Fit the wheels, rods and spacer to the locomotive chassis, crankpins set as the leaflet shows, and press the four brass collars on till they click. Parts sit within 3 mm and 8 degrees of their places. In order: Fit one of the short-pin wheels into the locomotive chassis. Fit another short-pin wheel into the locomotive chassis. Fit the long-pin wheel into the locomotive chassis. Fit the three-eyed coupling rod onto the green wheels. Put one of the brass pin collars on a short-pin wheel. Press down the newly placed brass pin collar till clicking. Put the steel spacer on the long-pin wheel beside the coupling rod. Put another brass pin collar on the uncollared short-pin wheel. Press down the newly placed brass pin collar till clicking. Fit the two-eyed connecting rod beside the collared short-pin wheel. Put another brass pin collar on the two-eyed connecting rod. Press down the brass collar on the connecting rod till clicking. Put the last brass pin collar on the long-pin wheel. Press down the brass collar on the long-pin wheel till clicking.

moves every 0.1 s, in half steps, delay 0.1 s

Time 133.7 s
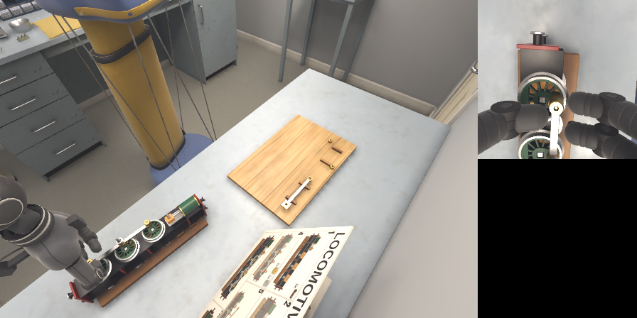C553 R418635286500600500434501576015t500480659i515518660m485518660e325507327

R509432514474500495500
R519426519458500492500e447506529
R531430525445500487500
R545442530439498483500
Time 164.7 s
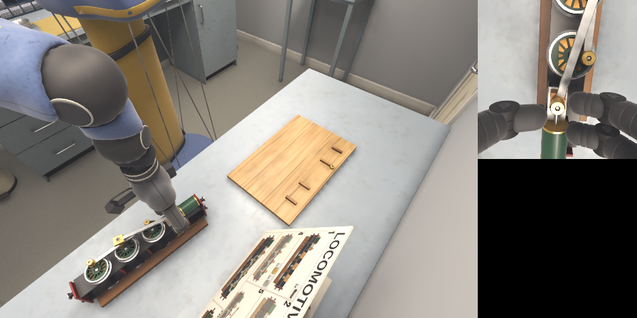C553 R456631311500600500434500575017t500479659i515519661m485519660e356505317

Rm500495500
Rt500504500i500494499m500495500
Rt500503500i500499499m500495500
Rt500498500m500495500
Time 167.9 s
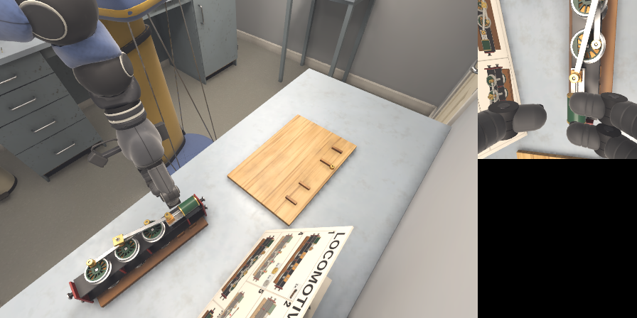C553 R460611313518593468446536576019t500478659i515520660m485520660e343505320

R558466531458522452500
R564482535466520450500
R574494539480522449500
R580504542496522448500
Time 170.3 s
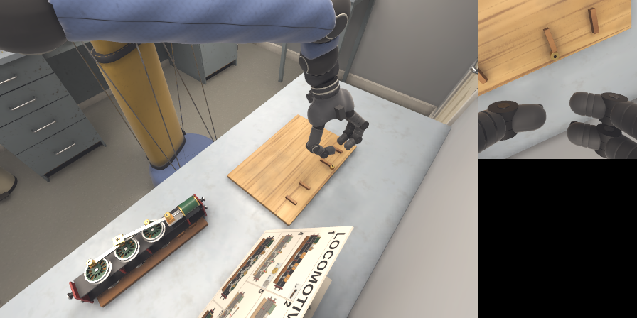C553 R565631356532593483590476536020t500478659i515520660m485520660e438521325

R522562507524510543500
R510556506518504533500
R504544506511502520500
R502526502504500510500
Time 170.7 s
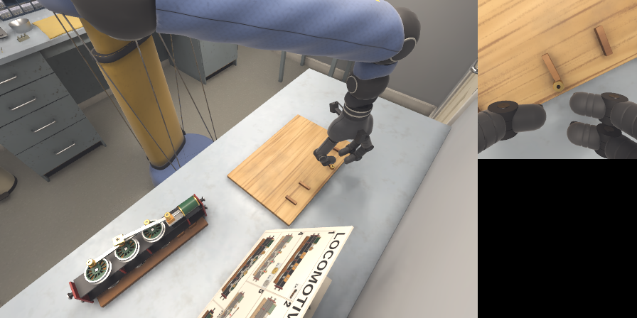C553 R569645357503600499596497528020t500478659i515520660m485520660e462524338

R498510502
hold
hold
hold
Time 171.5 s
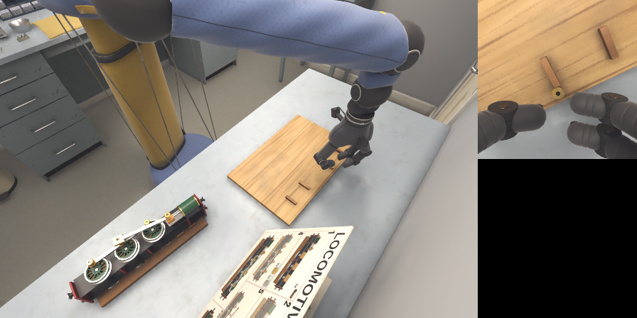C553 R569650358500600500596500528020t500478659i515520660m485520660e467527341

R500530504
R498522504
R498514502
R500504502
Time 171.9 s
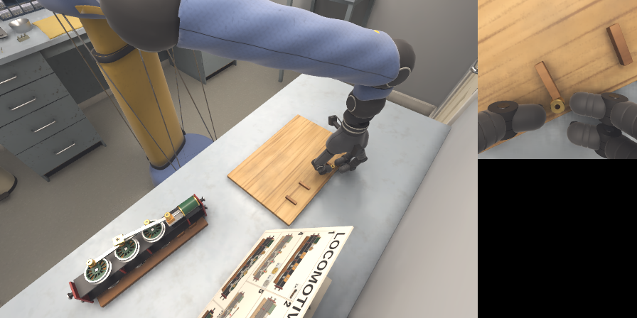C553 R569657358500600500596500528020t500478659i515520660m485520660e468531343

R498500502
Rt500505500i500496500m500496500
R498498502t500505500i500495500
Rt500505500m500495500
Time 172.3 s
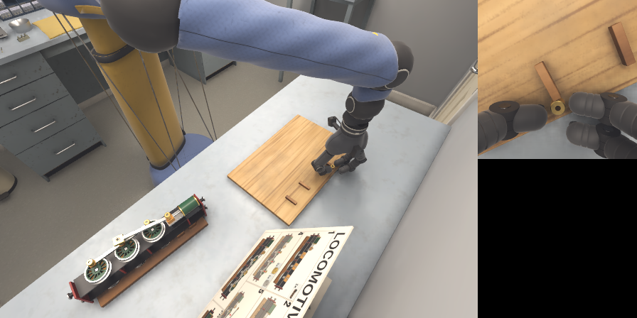C553 R569657358500600500596500528015t500481658i515518660m485518660e468532344

Rt500503500i500495500m500495500
Ri500495500m500495500
Rt500499500i500499500m500495500
Rt500498500i500501500m500495500
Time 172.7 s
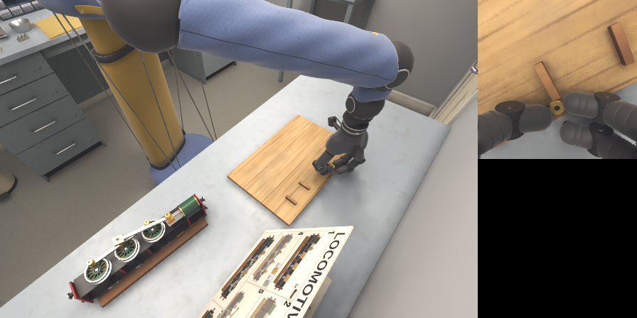C553 R569657358500600500596500528007t500484658i515514660m485513660e468532344

Rm500495500
Rt500501500i500499500m500501500
Rt500503499i500497499m500500499
Rt500505498i500496498m500499498
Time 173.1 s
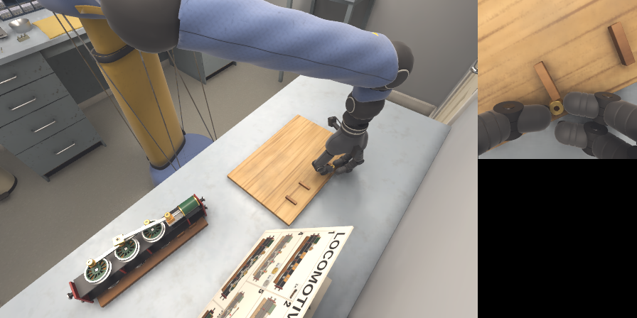C553 R569657358500600500596500528006t500483658i515514660m485509660e468532343

Ri500496498
Rt500504499i500495499m500497499
R498490502
R500484502t500504498
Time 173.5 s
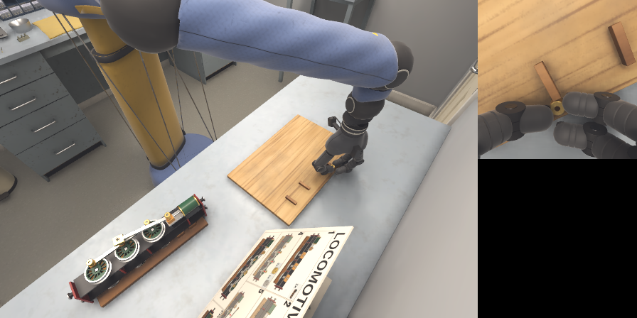C553 R569657358500600500596500528003t500485658i515514660m485507658e468532343

R500478502t500505498i500494498m500499500
R498476504m500499500e508488502
R498474504
R498474504t500505497i500493497m500499500
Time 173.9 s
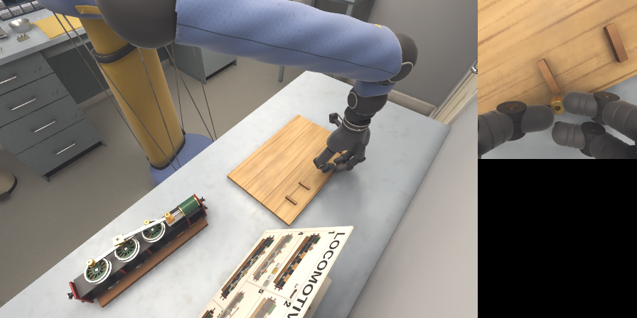C553 R569653358500600500596500528002t500485659i515514661m485506658e467530343

R500482504
hold
hold
hold
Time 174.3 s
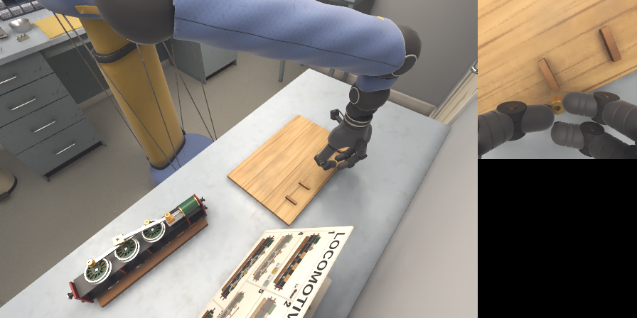C553 R569651358500600500596500528002t500485659i515514661m485505658e467528342

R490480498
R482462495
R467450486500502500500
R451452476500504500500e460474468
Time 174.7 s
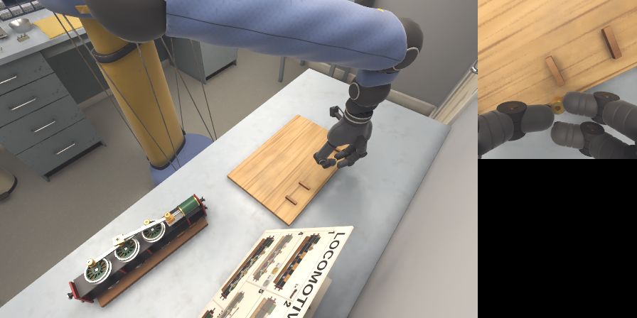C553 R567646357501600500596500528002t500485659i515514661m485505658e465526340

R434454463500508500500e446454459
R422460454500514502500e434458457
R411470448502518502500e422474456
R407478446502520502500
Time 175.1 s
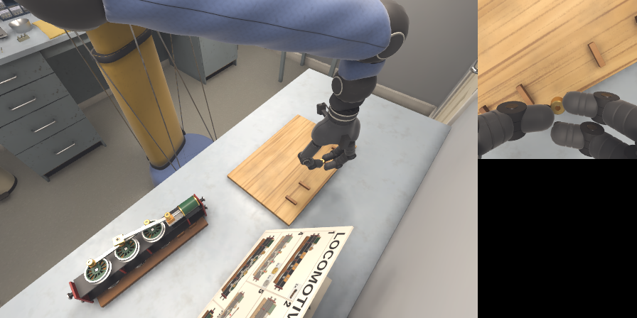C553 R552637348501600499598500520002t500485659i515514661m485505658e452517331

R405480444500522502500
R407480444500524502500
R407482444500526502500
R405484444500528502500e409490472
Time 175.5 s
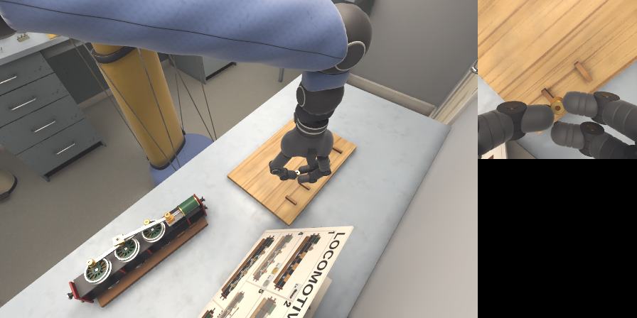C553 R532634335500600499600500503002t500485659i515514661m485505658e432515322

R403484445500530502500
R403482446500530502500
R404482450500530502500
R402482453500530502500
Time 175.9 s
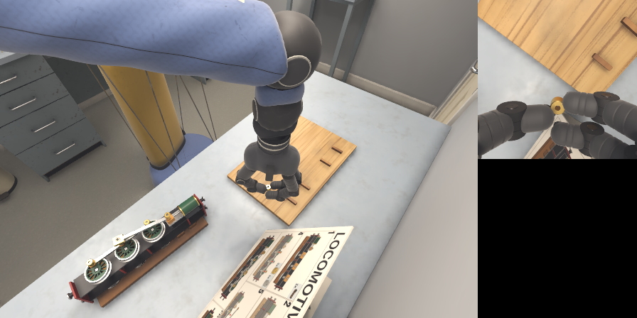C553 R512631323500600499598500481002t500485659i515514661m485505658e411513316

R400482455500530500500
R398482459500530500500e408486492
R396482463500530502500
R396480467502530502500
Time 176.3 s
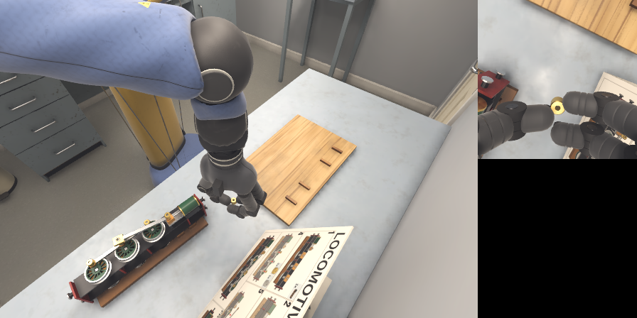C553 R490628313499600499591500459002t500485659i515514661m485505658e389511314

R394482469502528502500
R394482469500526502500
R395482471500526502500
R395482471500526502500
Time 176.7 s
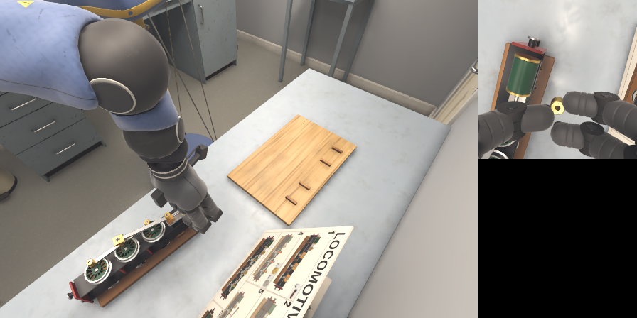C553 R468624306499600500581501441002t500485659i515514661m485505658e368509315

R395484471500522502500
R395486471500520500500
R399490473500518500500
R405494474500514502500
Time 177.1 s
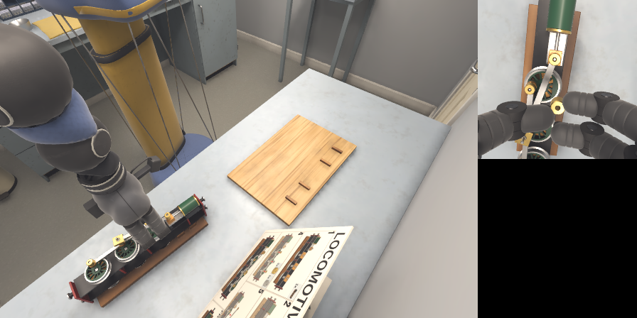C553 R445622299498600500570501429002t500485659i515514661m485505658e347506319

R421504478
R439514481
R459520488
R476520493500502500500
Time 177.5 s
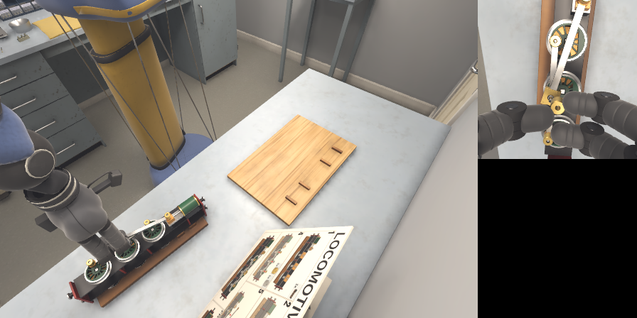C553 R430624294498600500567502426002t500485659i515514661m485505658e334505324

R488512499
hold
hold
hold
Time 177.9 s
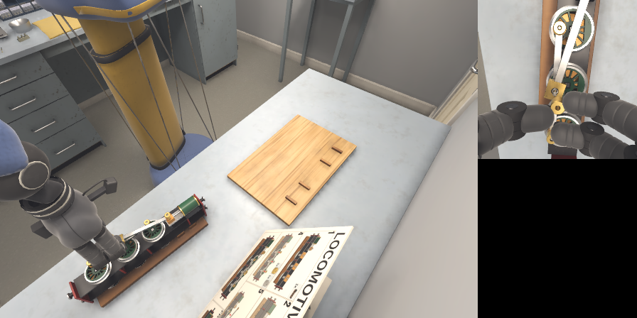C553 R428627293498600500566502425002t500485659i515514661m485505658e332504325

hold
hold
R500496504
R502496504
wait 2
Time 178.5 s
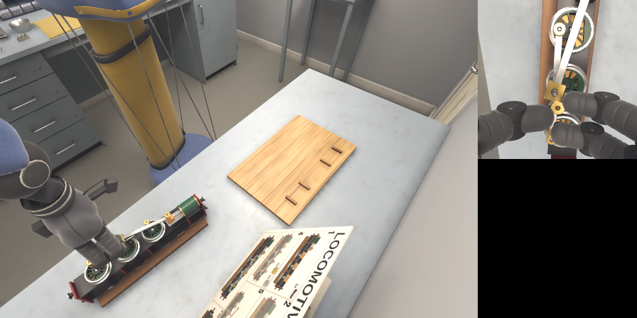C553 R428626293498600500566502425002t500485659i515514661m485505658e332504324

hold
R496500508500498500500
R497502512
R498506510
R500506506
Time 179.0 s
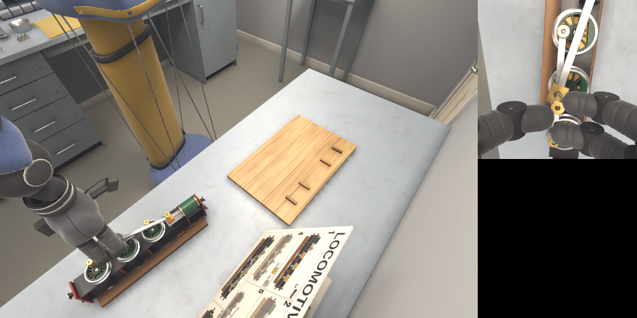C553 R428627294498600500567502426002t500485659i515514661m485505658e332504325

R500506502
R498504502
R498502502
R498502504
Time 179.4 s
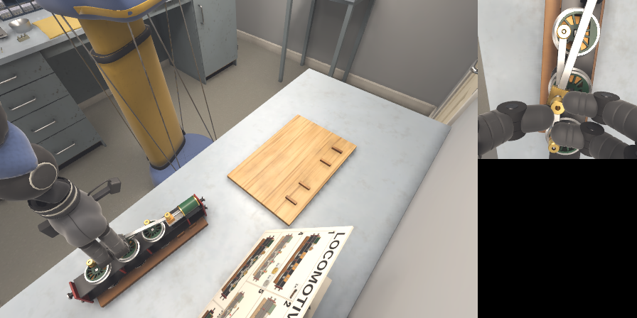C553 R428629294498600500567502426002t500485659i515514661m485505658e332505324

R500502504
R500504504
R498504502
R498504502
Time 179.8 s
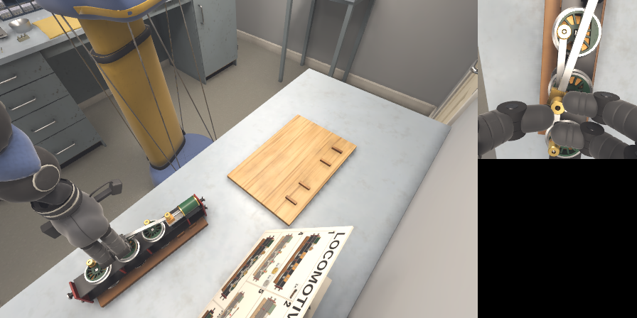C553 R428631295498600500567502426002t500485658i515514661m485505658e333505324

hold
hold
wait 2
Rt500504498i500494497
Rt500501499i500498499
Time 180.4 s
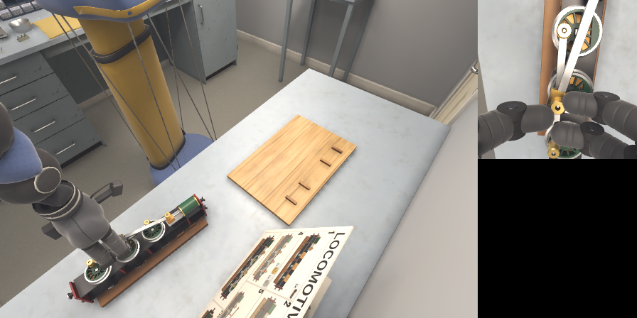C553 R428631294498600500567502426002t500485658i515514661m485505658e333505324

Rt500499500i500501500m500501500
Rt500498500i500502500m500502500
R498498504t500496500i500504500m500504500
Rt500495500i500504500m500505500
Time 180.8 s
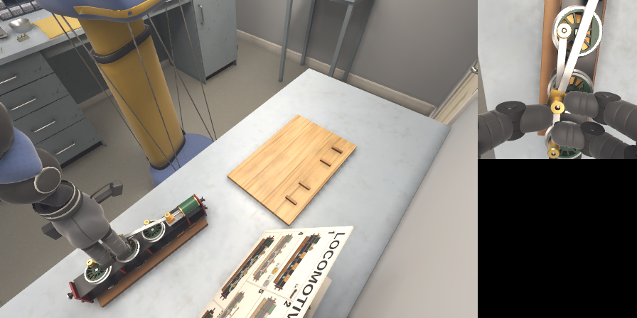C553 R428631294498600500567502426004t500484659i515515661m485506658e333505324

Rt500497500i500504500m500510501
Ri500501500m500509502
Ri500499499
R500496502
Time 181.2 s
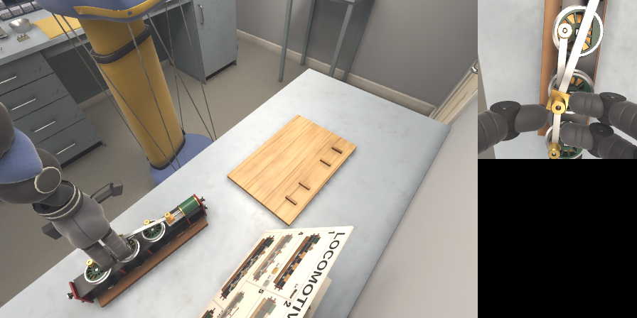C553 R428632295498600500567502426014t500480659i515519661m485515659e333505324

R500494502
R500486504500500498500
R500476504
R506476502500500496500
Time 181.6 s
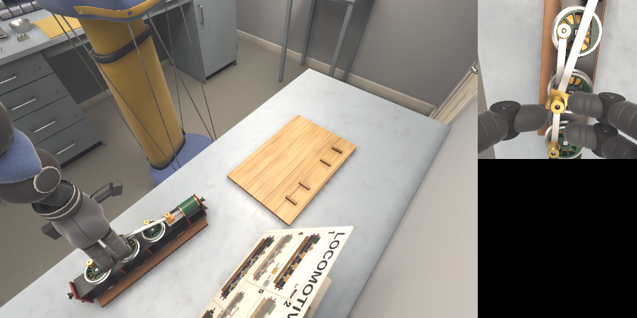C553 R428631294498600501567502426015t500480659i515518660m485517660e332505324

R514482497498500496500
R518492497
R518498497
R512504499
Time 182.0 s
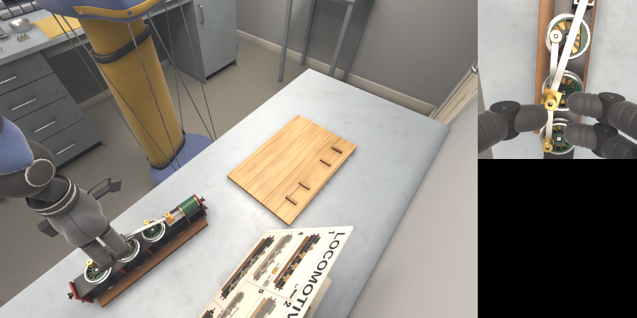C553 R430628294500600500567500426015t500480659i515518660m485517660e332504324

R502508502
R498510504
R496512504
R498518504t500500501
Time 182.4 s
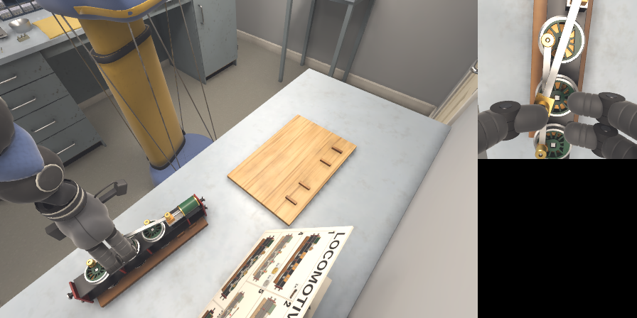C553 R432630293500600500567500426015t500480658i515518660m485517660e334505324

R498526502
Rt500498504
hold
R502506498t500497507
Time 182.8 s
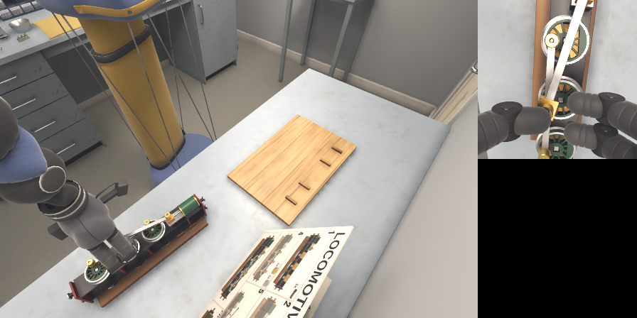C553 R431631294500600500567500426012t500483653i515518660m485517660e335505323

R502494498t500496508
R502484498t500496508
R496480502t500495506i500501500m500502500
R482484511t500496504
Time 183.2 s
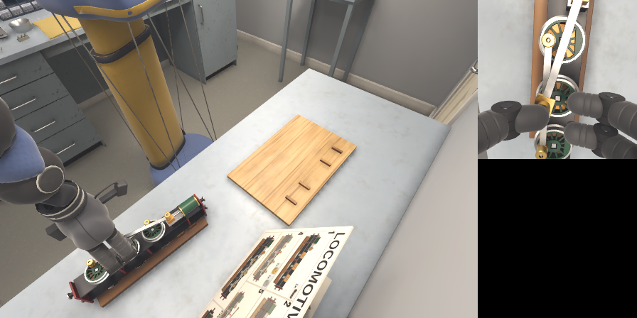C553 R432629293500600500567500426015t500480659i515518660m485517660e335505323

R473490515t500498501
R479500513t500501497
R492510506t500502496
R500516502t500502497
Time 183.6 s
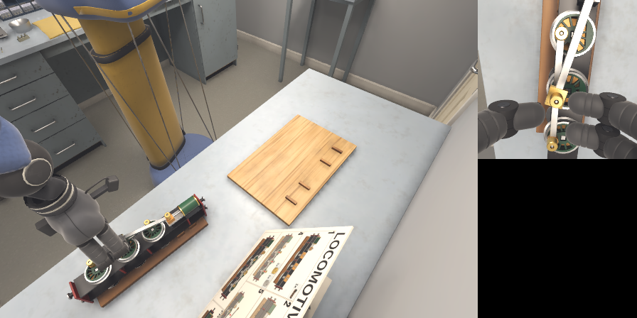C553 R428628295500600499567499426019t500477662i515519660m485519660e330504325

R500514502
R500506502
hold
hold
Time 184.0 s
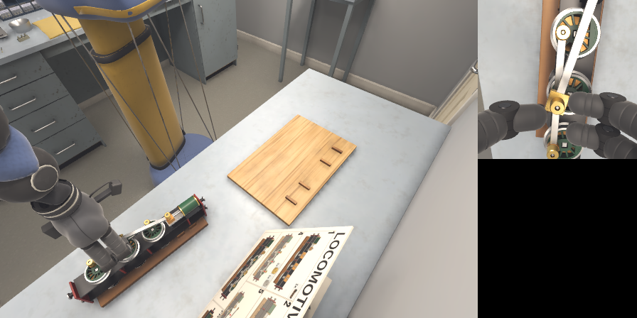C553 R428632294500600500567500426017t500479659i515519660m485519660e331504325

Rt500505499i500495500m500495500
hold
Ri500495500
Rt500503500i500495500m500495500
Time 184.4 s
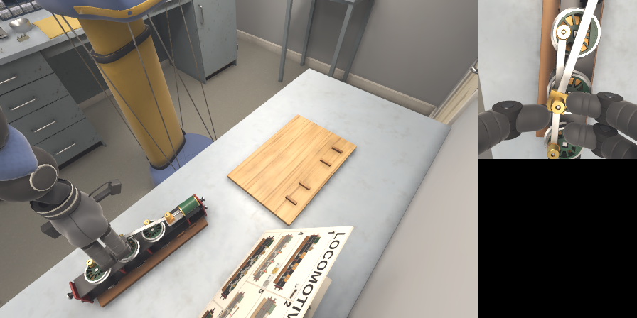C553 R428631295500600500567500426011t500483658i515516660m485516660e331504325

R498498504t500503500i500495500
Rt500498500i500500499m500495500
Rt500498500i500500499m500495500
Rt500500499i500499499m500501500
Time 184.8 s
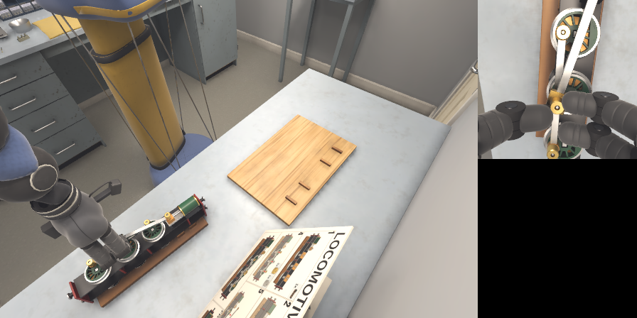C553 R428631295500600500567500426005t500484659i515513661m485511660e331504325

Rt500503499i500497499m500500499
Rt500505498i500495498m500499498
Ri500496499m500499499
Rt500502499
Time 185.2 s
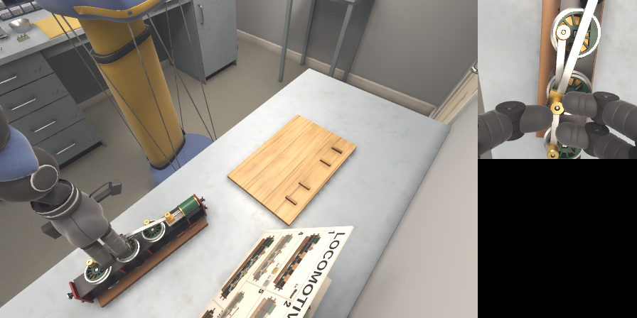C553 R428632295500600500567500426004t500485658i515513660m485509659e331504325

R498494502
R498492502t500502499
R498492504t500503499i500495498
R500492504
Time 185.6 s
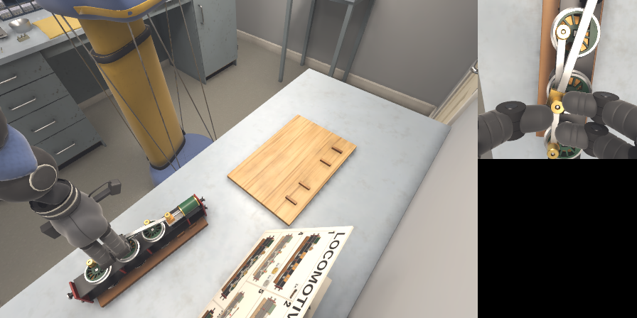C553 R428631295500600500567500426004t500485658i515513661m485509658e331504325

hold
Rt500503498i500494497m500499500
Rt500504498
R498498504t500505497i500493496m500498499
R498500504
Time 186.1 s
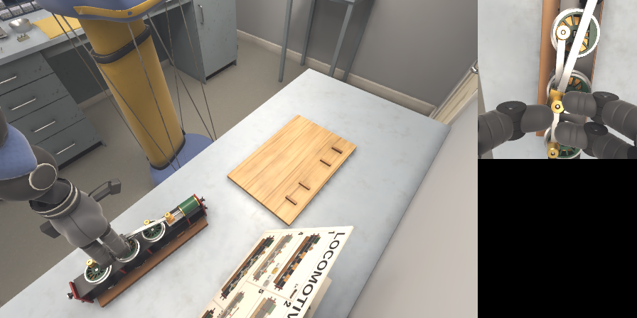C553 R428631295500600500567500426003t500485659i515514661m485508658e331504325

R498502502t500502499i500496498m500499500
Rt500499500i500499500m500501500
Rt500498500i500501500m500503500
Rt500497500i500503500m500504500
Rt500496500i500505500m500505500
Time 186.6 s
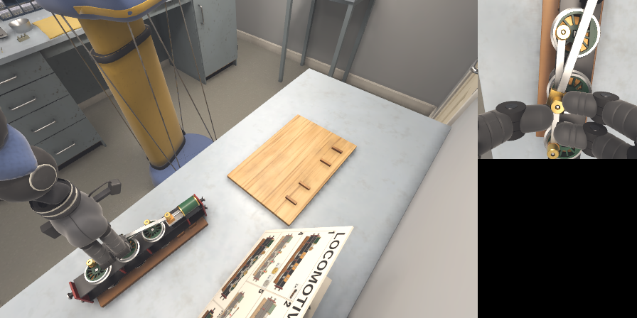C553 R428631295500600500567500426004t500484658i515514661m485508658e331504325

Rt500496500i500505500m500507501
Rt500498500i500503499
R500496504i500501499m500505501
R500488504m500503501
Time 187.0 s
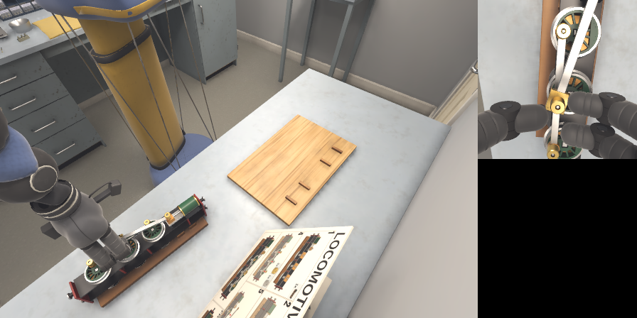C553 R428632295500600500567500426014t500480658i515519661m485515659e331504325

R500472504i500499500
R498456506496500498500t500492500i500507500m500509501
R496446508486500497500t500484500i500516500m500517501
R495446512476500493500t500483507i500523513m500523513
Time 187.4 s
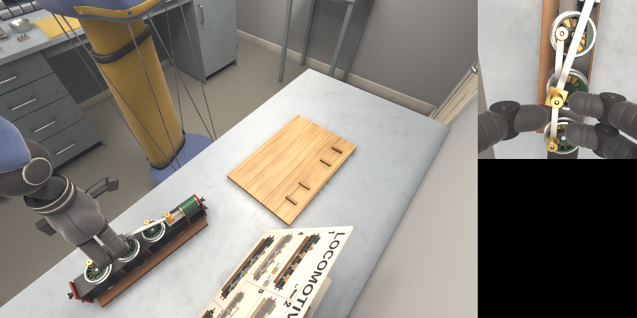C553 R428627295501600498567498426019t500478658i515520660m485520660e329503326

R497452514470500491500t500482516i500517515m500516515
R495460516468500492500t500487515e451500522
R495466518466500492500i500505505m500505505e455502522
R495468518466500492500e459500520
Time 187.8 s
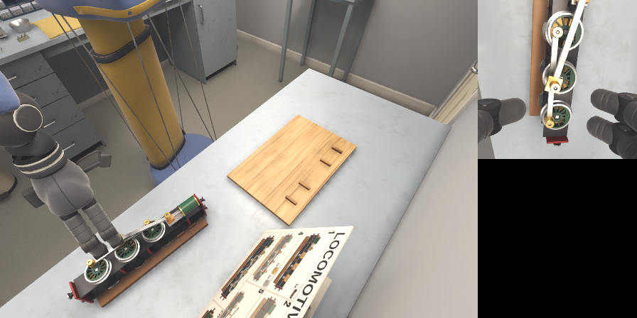C553 R427617296506597478567480428064t500455673i515543674m485542674e319501330

R495470520466500492500
R495472522466500492500m500501501
R493472522466502492500
R493472524466500492500
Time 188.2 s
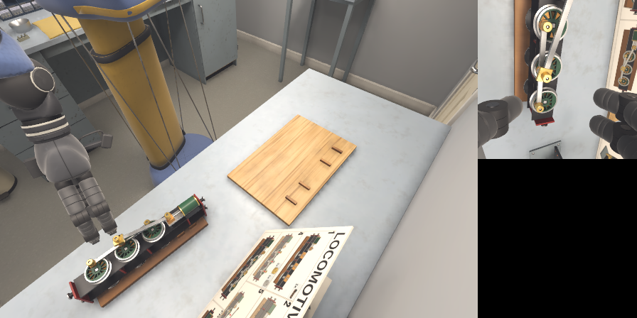C553 R427611299512588454565458436070t500453675i515546676m485545676e312501335

R493474526468500492500
R491474530468500492500
R492474532465500490500
R492474534468500492500
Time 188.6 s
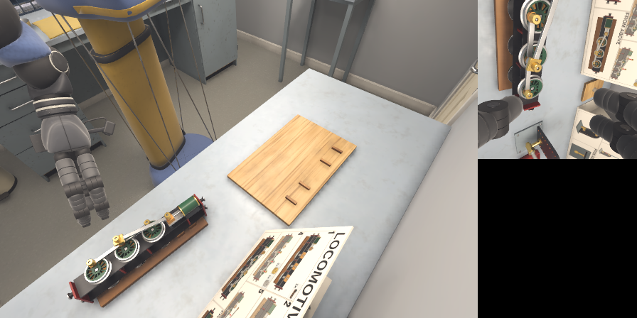C553 R426605304517574434561440449070t500453675i515546676m485545677e309499337

R494476532474500493500
R495478528482500495500e461498528
R497482518490500496500e463496526
R502486510496500498500e479498515
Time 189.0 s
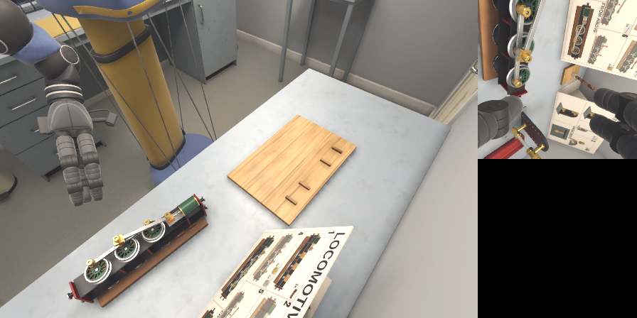C553 R424601309521559422558428461070t500453675i515546676m485545677e304499340

hold
R506492504
hold
hold
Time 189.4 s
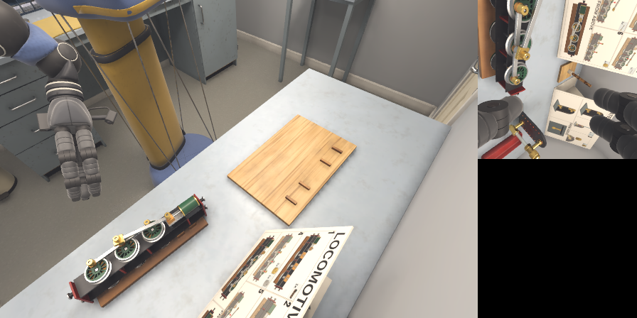C553 R423600310521557421557427463070t500453675i515546676m485545677e302498341

hold
hold
hold
hold
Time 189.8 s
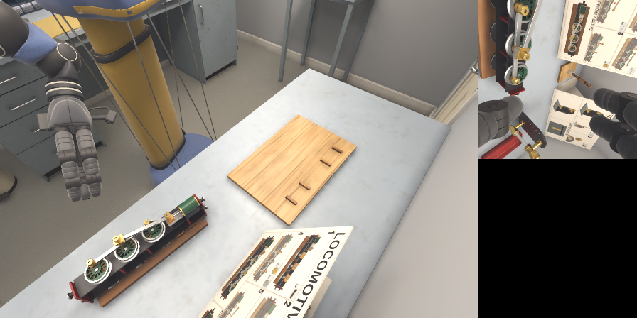C553 R423600310521557421557427463070t500453675i515546676m485545677e302498341

hold
hold
hold
hold
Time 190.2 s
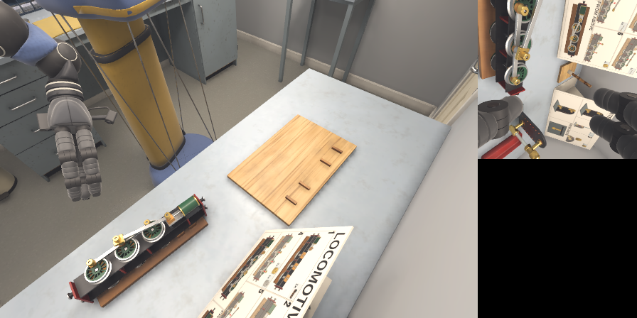C553 R423600310521557421557427463070t500453675i515546676m485545677e302498342

done
